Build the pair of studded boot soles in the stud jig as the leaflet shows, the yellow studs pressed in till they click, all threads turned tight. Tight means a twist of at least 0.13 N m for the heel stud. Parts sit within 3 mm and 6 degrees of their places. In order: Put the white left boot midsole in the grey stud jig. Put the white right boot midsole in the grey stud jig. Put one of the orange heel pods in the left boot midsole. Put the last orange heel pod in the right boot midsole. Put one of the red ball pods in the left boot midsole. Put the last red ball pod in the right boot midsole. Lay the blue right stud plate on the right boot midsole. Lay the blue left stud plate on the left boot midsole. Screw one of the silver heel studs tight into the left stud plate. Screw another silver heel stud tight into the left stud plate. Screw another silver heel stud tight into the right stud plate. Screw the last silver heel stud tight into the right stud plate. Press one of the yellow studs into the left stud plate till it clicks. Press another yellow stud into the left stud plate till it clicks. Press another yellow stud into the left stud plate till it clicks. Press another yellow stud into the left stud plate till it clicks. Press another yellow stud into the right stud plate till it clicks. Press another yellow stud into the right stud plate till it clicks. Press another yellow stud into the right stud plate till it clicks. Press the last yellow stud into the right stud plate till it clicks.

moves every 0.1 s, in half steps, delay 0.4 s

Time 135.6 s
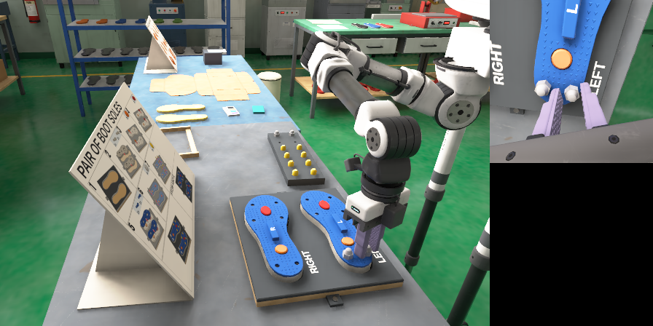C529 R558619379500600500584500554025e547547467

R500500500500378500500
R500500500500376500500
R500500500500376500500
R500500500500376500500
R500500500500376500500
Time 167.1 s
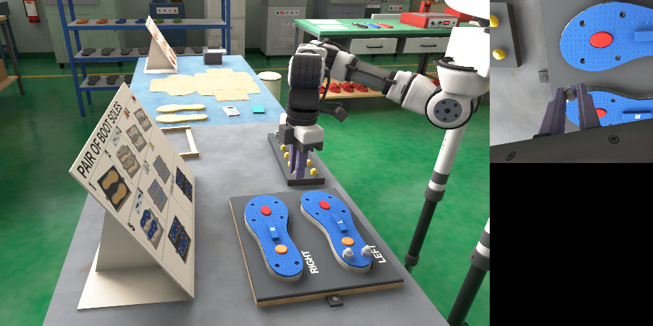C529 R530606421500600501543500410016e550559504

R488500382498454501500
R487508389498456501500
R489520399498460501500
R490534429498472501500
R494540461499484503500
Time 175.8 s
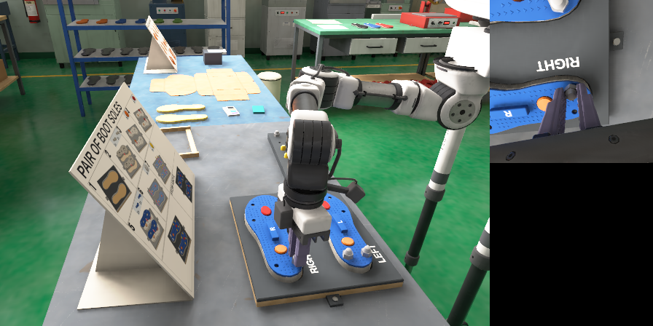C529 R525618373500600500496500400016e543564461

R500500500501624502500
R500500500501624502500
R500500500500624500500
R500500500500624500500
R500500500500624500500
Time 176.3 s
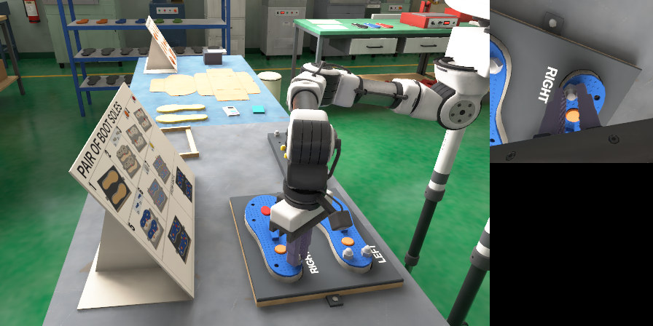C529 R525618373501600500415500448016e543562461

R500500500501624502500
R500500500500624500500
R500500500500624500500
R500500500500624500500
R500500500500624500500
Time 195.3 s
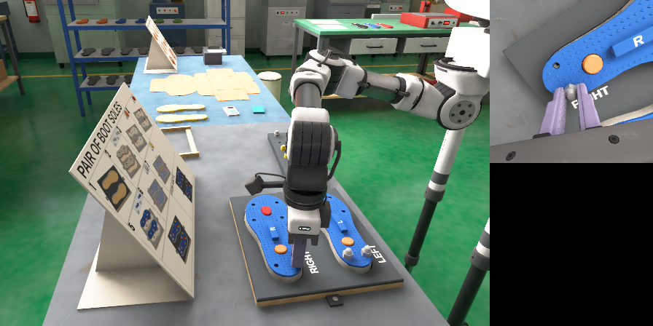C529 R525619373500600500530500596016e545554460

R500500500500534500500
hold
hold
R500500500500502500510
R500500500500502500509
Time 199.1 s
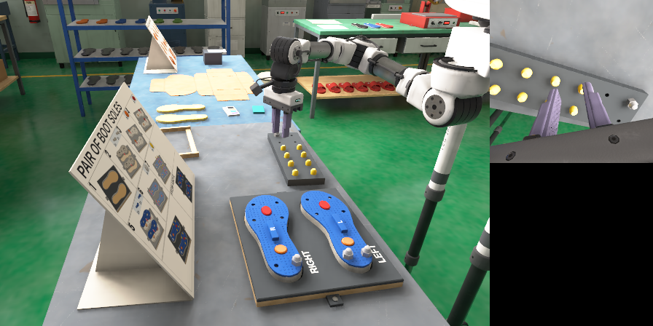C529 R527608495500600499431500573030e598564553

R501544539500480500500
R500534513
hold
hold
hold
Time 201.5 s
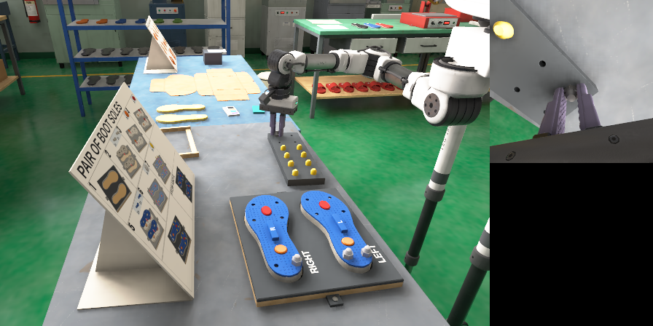C529 R528623520500600500408500540016e609572558

R493438426500458500500e464438480
R492470400500442500500e449460476
R488494384500434500500
R488500384500432500500
R489500381499432498500
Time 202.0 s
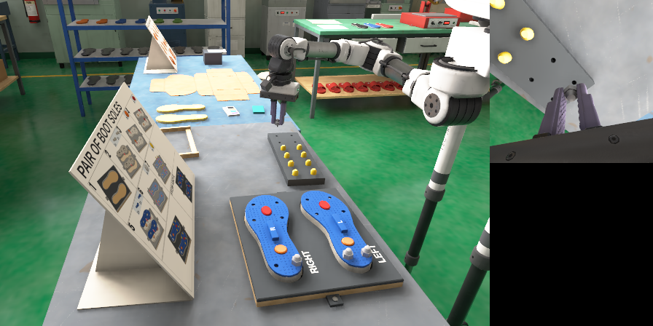C529 R527607513500600500403500525016e605561555

R490500383499434498500
R489500381500434500500
R490500383498432501500
R489500381498432501500
R490500383498432501500
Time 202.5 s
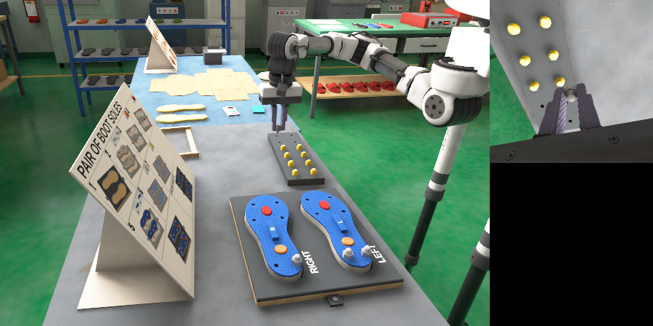C529 R525606486500600501404501472016e587559546

R489500381500434500500
R490500383500434500500
R489500381500432500500
R488500382498432501500
R489500381498432501500
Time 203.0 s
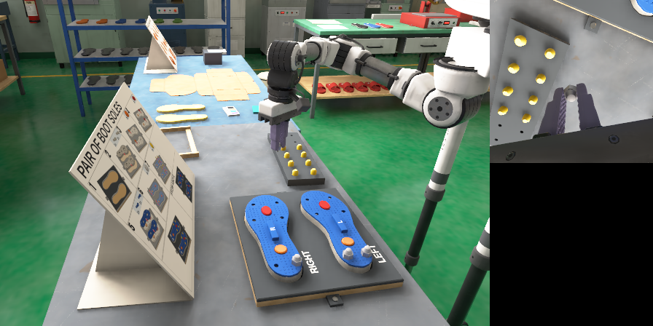C529 R523606456500600500437500423016e566560530

R490500383500434500500
R490500383500434500500
R490500383500432500500
R490500383498432501500
R490500383498432501500
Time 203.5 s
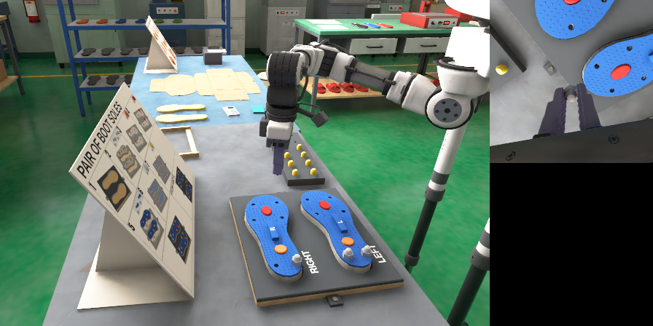C529 R520606426500600500492500400016e550561506

R490500383498432501500
R490502383498434501500
R490510387498436501500
R489522399500442500500
R491536431500460500500
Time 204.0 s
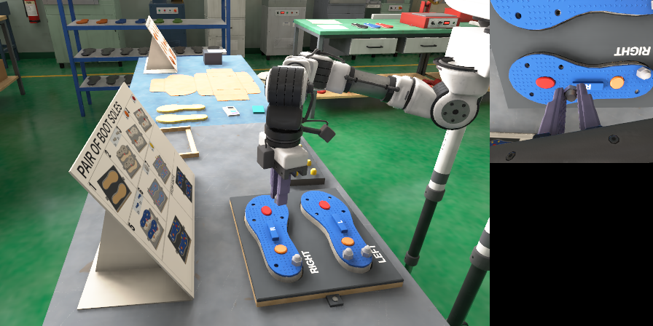C529 R518606396500600500549500413016e543562477

R496544464498480501500
R497532490499492503500
hold
R500500500500500500500
hold
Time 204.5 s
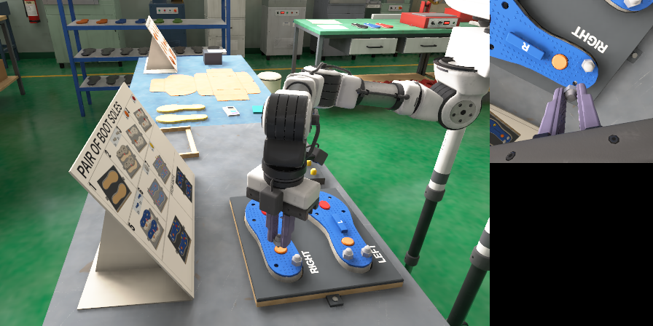C529 R516611372501600501583500445016e543565456

R498502501
R498512501
R499522503
R499526503
R500520500
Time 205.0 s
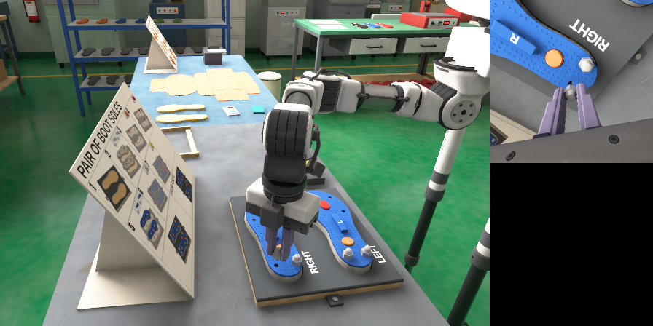C529 R516614371500600500584500446016e543566456

R500512500
R500504500
hold
hold
R500502500500548500500
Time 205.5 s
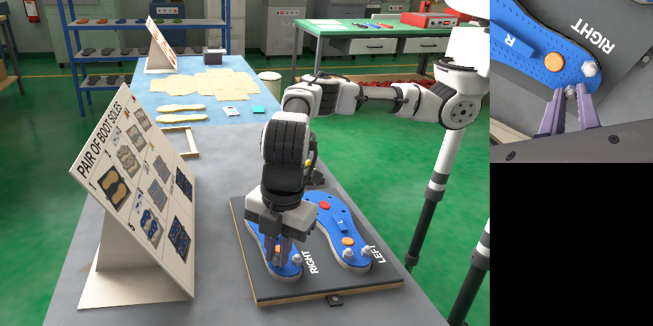C529 R516619371500600500584500446016e543568456

R500502500500596500500
R500502500500622500500
R500502500500622500500e500500500
R500502500500624500500
R500502500500624500500
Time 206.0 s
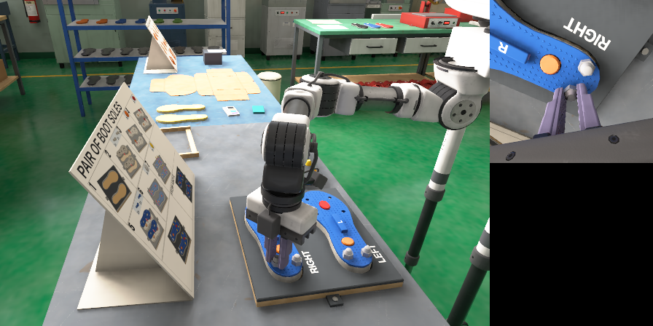C529 R516619371500600500563500423016e543568457

R500502500500624500500
R500502500500622500500
R500502500500622500500
R500502500500624500500e499500498
R500502500500624500500
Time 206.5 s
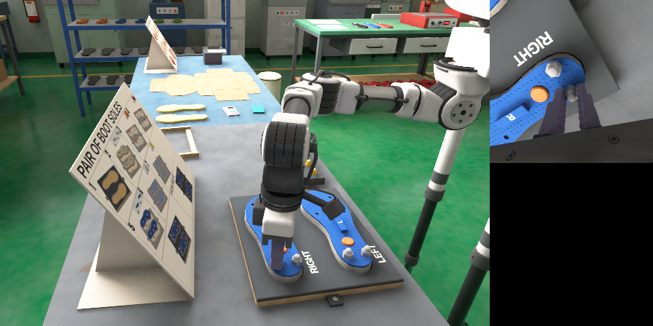C529 R516619371500600500461500408016e543567456

R500502500500624500500
R500502500500622500500
R500500500500622500500
R500500500500624500500
R500500500500624500500
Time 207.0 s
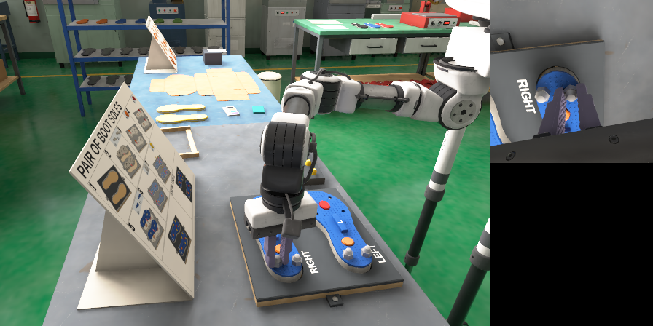C529 R516619371500600500400500491016e543566457

R500500500500624500500
R500500500500624500500
R500500500500622500500e500498500
R500500500500622500500
R500500500500622500500
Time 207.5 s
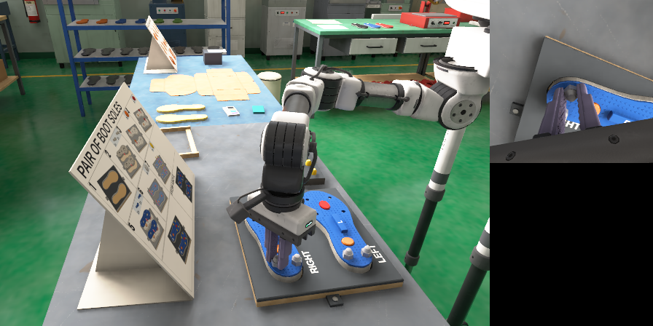C529 R516619371500600500455501589016e543564457

R500500500500624500500
R500500500500624500500
R500500500500624500500
R500500500500622500500
R500500500500616500510
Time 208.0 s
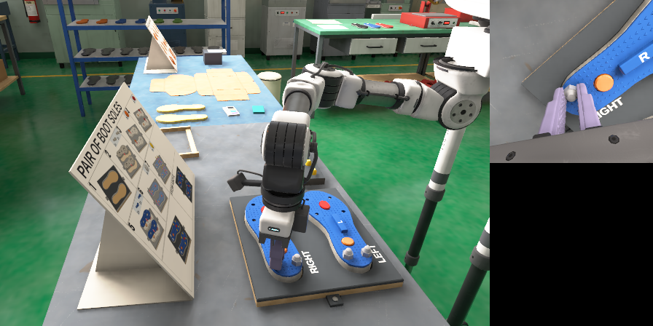C529 R516619371500600500557500582016e544562457

R500500500500576500509
R500500500500532500500
hold
hold
hold
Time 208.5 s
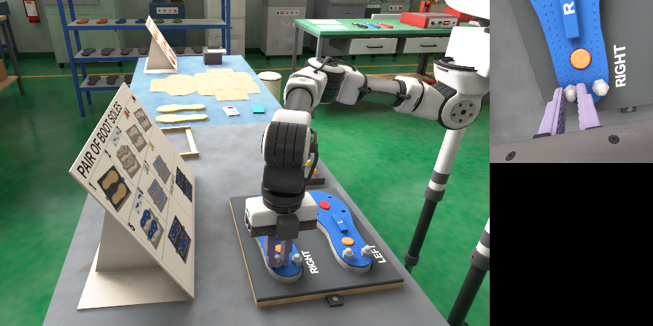C529 R516619371500600500599500510016e544559457

R500500500500492500500
R500500500500450500500
R500500500500406500500
R500500500500382500500
R498500501500378500500
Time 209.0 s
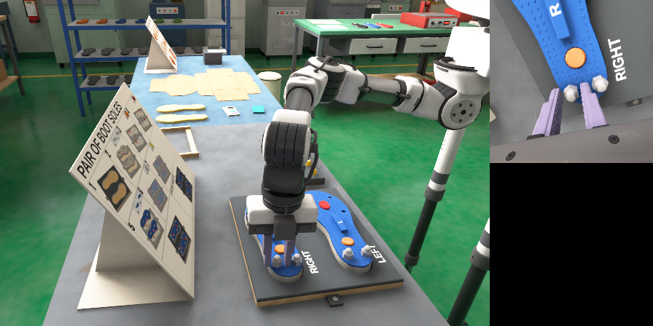C529 R516619371500600500599500513025e544559457

R498500501500376500500
R500500500500376500500
R500500500500376500500
R500500500500376500500
R500500500500376500500
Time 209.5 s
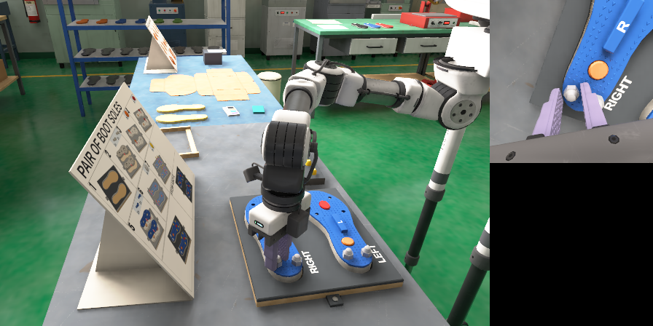C529 R515619371500600500550500587025e544561457

R502500499500376500500
R500500500500376500500
R500500500500376500500
R500500500500376500500
R500500500500376500500
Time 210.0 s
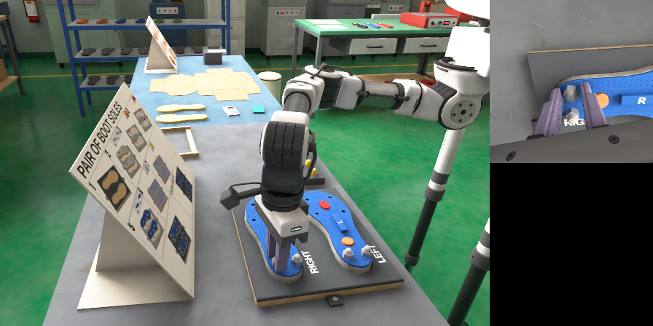C529 R516619371500600500446500584025e543564457

R500500500500376500500
R500500500500376500500
R500500500500376500500
R500500500500376500500
R500500500500376500500
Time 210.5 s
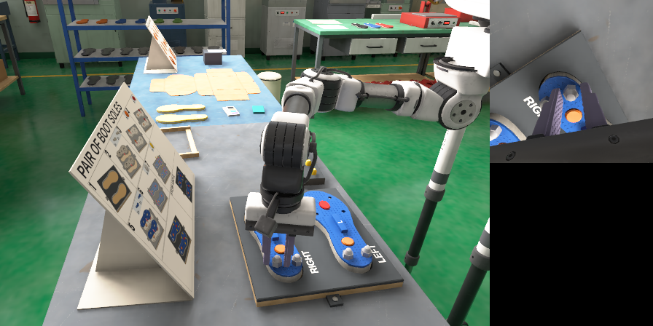C529 R515619371500600500400500491025e543565457

R500500500500376500500
R500500500500376500500
R500500500500376500500
R500500500500376500500e498510496
R500500500500384500475
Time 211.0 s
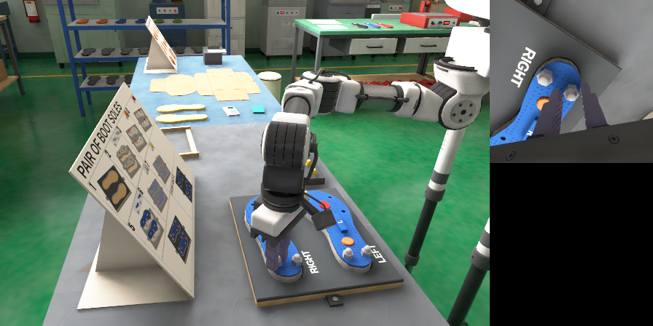C529 R516619371500600500462500408025e543567457

R500500500502424499500
R500500500502468499500
hold
hold
hold
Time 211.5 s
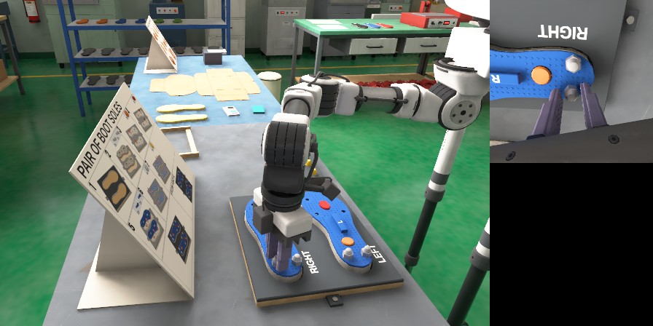C529 R515619371500600500555500416025e543568457

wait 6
R500502500500548500500
R500502500500598500500
R500502500500622500500
R498502501500624500500
R498502501500624500500
